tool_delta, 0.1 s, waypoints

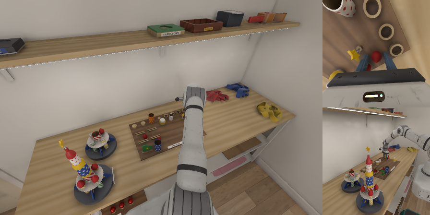R 206 780 802, 0 100 -1, 10 1 99, 45. Camera 1586, 0 66 75, 100 0 0

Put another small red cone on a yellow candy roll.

R500501503500500499500
